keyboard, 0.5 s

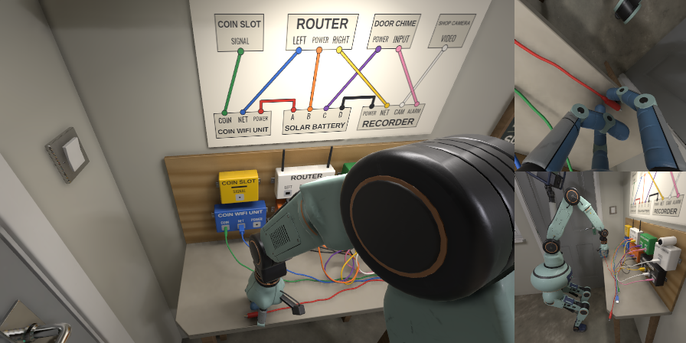R 15 649 305, -6 100 -2, -93 -6 -37, 29, tips 0 29 102, 17 10 146, -16 9 146. Base. Head -8 34. Camera 1428, 0 56 83, 100 0 0

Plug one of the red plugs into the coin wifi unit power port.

> f5 w1 index 0 -1 2 middle -1 2 1
